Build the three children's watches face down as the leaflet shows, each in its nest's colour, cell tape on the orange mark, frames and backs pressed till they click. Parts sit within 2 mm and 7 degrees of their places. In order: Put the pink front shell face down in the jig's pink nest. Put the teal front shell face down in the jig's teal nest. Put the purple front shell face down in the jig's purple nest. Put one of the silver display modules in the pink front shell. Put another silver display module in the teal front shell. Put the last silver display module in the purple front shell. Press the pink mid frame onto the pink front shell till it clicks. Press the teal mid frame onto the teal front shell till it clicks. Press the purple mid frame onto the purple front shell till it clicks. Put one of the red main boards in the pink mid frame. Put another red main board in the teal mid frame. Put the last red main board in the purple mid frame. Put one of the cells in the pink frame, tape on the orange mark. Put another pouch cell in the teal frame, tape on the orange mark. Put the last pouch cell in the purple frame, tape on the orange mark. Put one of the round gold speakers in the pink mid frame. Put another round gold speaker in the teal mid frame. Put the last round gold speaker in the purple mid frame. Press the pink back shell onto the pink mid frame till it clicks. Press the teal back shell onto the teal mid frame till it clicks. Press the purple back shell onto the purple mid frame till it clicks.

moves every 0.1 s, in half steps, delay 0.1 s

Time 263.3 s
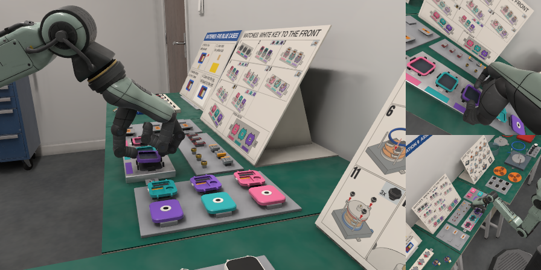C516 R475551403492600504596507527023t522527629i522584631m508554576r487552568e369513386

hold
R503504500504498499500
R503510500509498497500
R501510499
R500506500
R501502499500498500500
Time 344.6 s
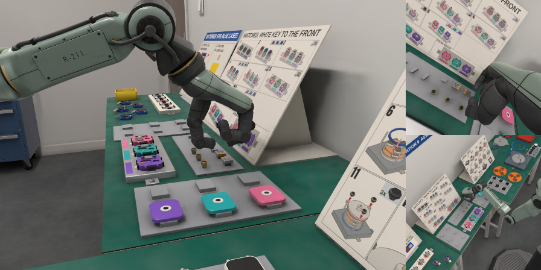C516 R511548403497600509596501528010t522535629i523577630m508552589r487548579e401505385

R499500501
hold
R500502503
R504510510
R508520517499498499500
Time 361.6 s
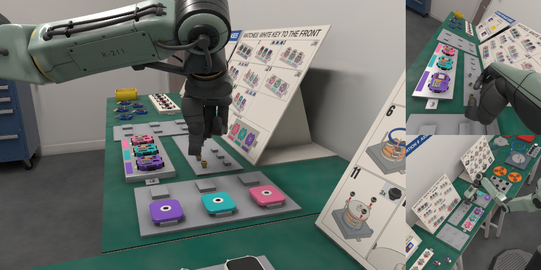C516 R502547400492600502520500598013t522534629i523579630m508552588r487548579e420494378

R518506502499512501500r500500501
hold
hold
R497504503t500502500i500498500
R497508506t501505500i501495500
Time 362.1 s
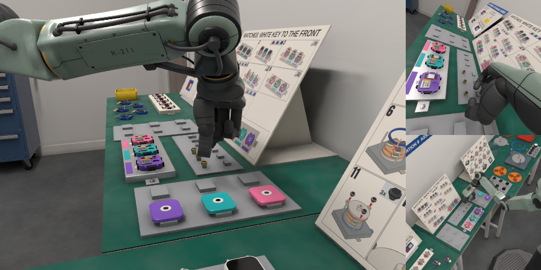C516 R504548400492600502525500597013t522534629i523579630m508553589r487548580e421493379

R496510507
R494510508
R493508507
R494508505t500498499i500498499
R494510505t500503498i501493498m500500498r500500498
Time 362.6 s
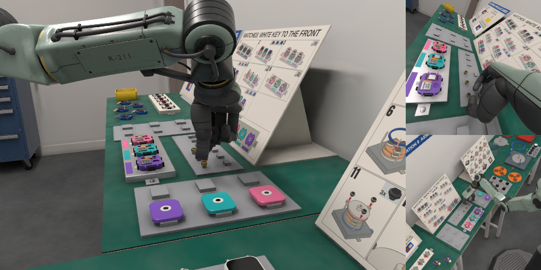C516 R503551402492600502525500597006t523538628i524574630m508553589r487548580e420494380

R496510507t499500500i500499500m500500501r500501500
R497508506t500501500i500498500m499500500r500500499
R496508504t500499501i499504501m499500501r500500501
R497512503t500500501
R499514501
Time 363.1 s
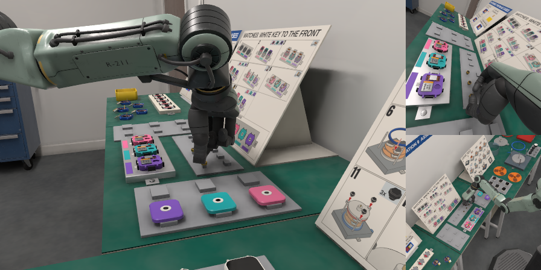C516 R502554404492600502525500597005t522539628i524573630m508553589r487548579e419495380

R500510500
R501506499
hold
R500500500
hold
hold
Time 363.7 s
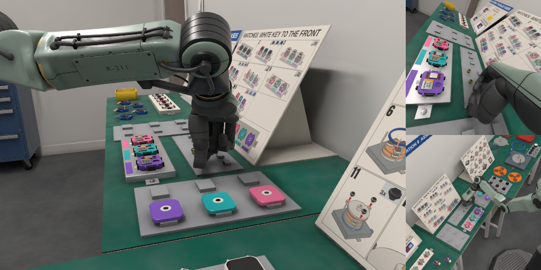C516 R502555404492600502525500597005t522539629i524574630m507553589r487548580e419495380

Rt500504500i500497500
Rt500506500i501495501
hold
Rt500504500i501495500
Rt500498500i500499499
Rt500499499i500498499m500500499r500500499
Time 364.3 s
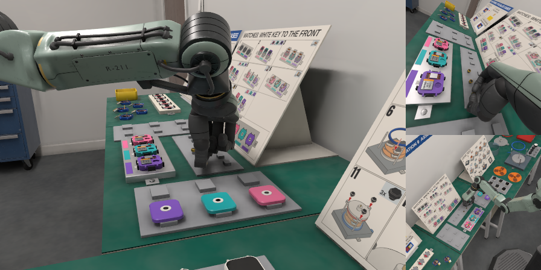C516 R502555404492600502525500597000t522544629i525569631m507553589r487548580e419495380

Rm501500497r500500497
Rt500502499i500498499
R499492501500502500500m500500497r500500497
R497478503500506500500
R488468514499514501500
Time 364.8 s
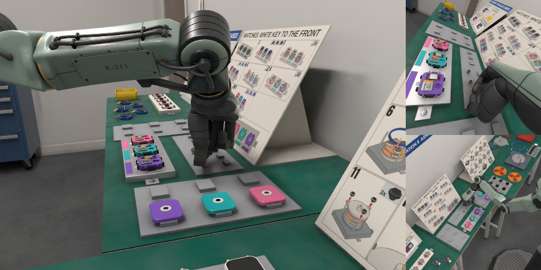C516 R502553404492600502527500596000t522543629i524568631m508553585r487549576e418496380

R471466530497524503500m500500499
R453470547496530504500r500501499
R443478559497534506500
R438488566497536506500
R435494569497536506500
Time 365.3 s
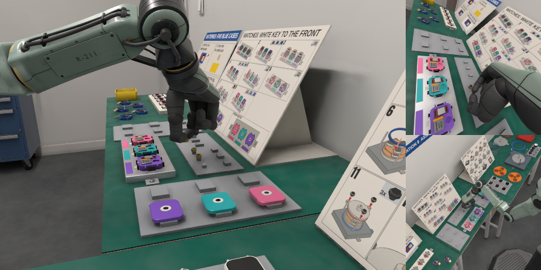C516 R489546417489599501554505584000t522543629i524569631m508553584r487549575e400506387

R434498567494534505500
R436502566494534505500
R440506565496536504500
R444512558496534504500
R455516545496530504500
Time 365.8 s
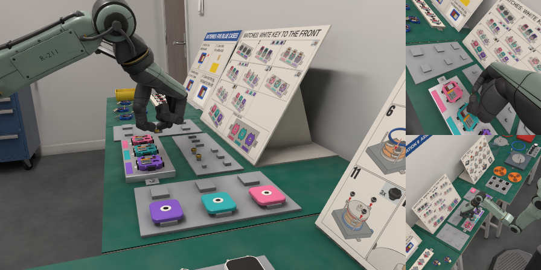C516 R472547435485599500578511561000t522543629i524568631m508553584r487549575e380511391

R474520527497522503500
R488518514499512501500
hold
R500502500
hold
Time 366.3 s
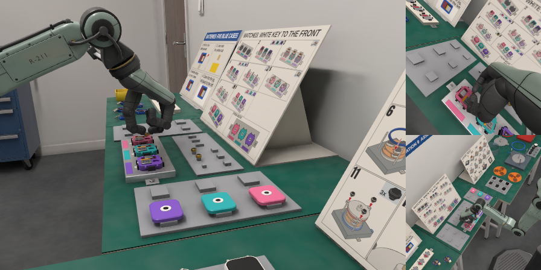C516 R468550439484599501585513552000t522543629i524568631m508553584r487549575e376512392

hold
R499506499501502501500
R497510500501502504500
R497508500
R500504500500500500500
hold
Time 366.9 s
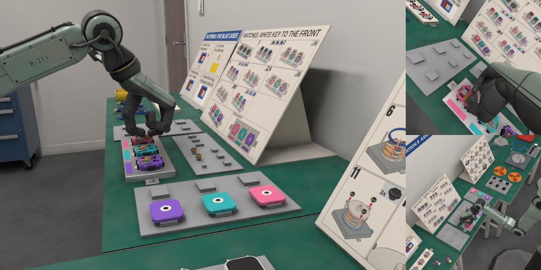C516 R468552439482598501585515551000t522543629i524568631m508553584r487549575e376512391

hold
R500500500
hold
Rt500501499
R500502500t500501500i500499500
Rt500499500i500501500
R501500501
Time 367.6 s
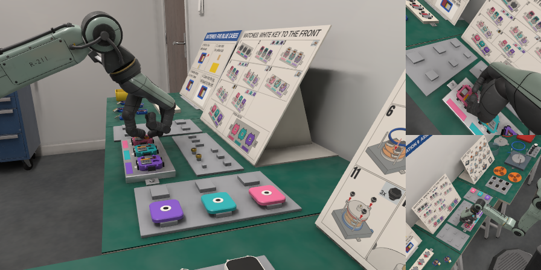C516 R468552439483598501585514551000t522543629i524568631m508553584r487549575e376512391

R503500503t500498500i500502500
R506500503t500498500i499503500m500500501r500500501
R507500504t500497500i499504500m500500502r500499503
R506500503m500500503r500499504
R504500502m500500503
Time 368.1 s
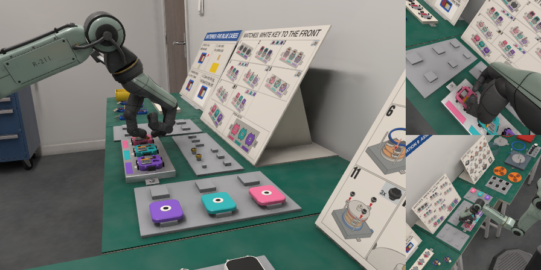C516 R469552440482598501585514551004t522540629i524573631m508553586r487549577e377512392

Rr500500502
R501500501m500500502
hold
hold
R503486497
R509474492500500497500
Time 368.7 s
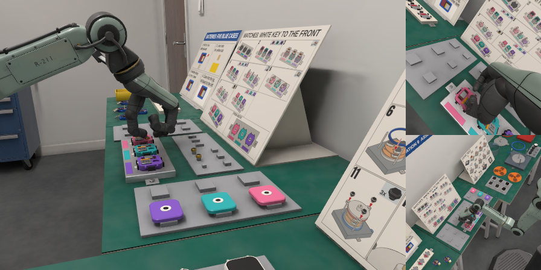C516 R470551440483598501585514551005t522539629i524574631m508552589r487549579e378512392

R529472475503502494500
R550478456504502493500
R568486444503500492500
R576494440505500490500
R571500441505502490500
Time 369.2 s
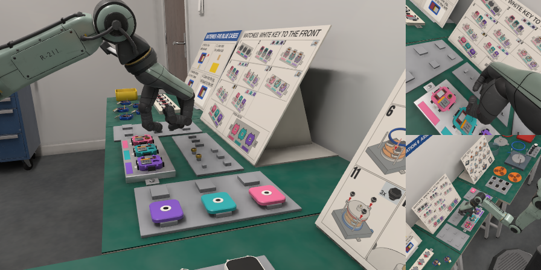C516 R485546428490599505586506551005t522539629i524574631m508553589r487549579e386510391

R561504448503502492500
R544508462503500492500
R526510475502500493500
R512506489
hold
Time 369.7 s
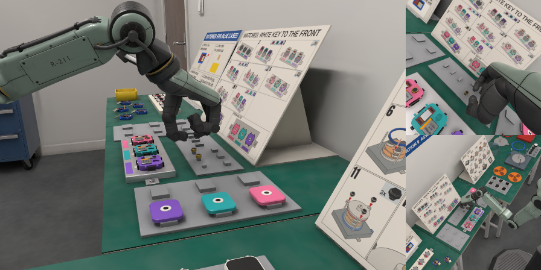C516 R496548419495600508586500550005t522539629i524574631m508553589r487549579e391509388

R500500500
hold
R500502503
R501510510
R502518517
R502522520
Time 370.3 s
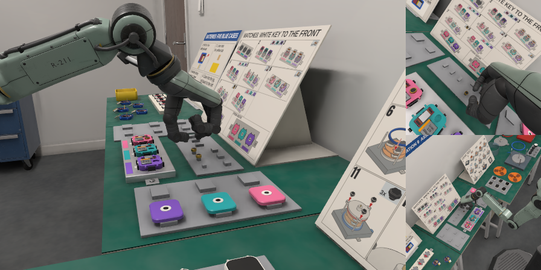C516 R496550420495600507586500550005t522539629i524574631m508553589r487549579e391509389

R502524517
R501520510
R500516503501500499500
R500510500
R500506500
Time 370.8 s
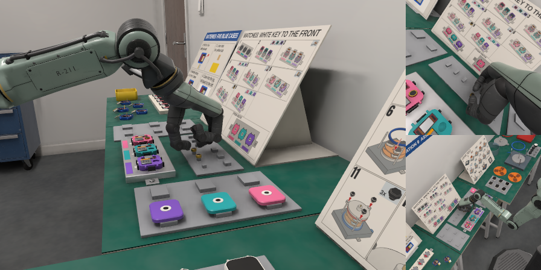C516 R496555424496600508586500550005t522539629i524574631m508553589r487549579e390509390

hold
hold
hold
Rt500504500i500496500
Rt500505500i500495500
Ri500495500
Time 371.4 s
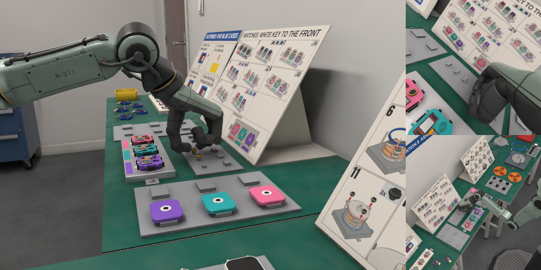C516 R496555424496600508586500550001t522542629i524571631m508553589r487549579e390509390

Rt500503500i501495500
Rt500499499i500499499
Rt500500499i500499499m500500499r500500499
Rt500501499i500498499m500500497r500500497
hold
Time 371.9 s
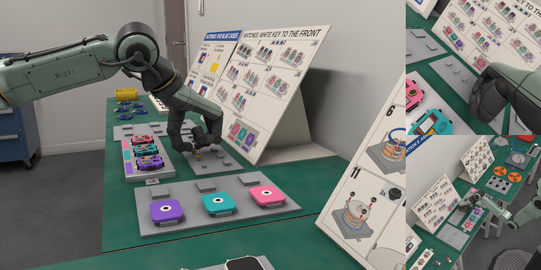C516 R496555424496600508586500550000t522543628i524568631m508553588r487549578e390509390

R500494500m500500497r500500497
R499482499
R489470497499506501500m500500498
R472462496497512506500
R449468493498516510500
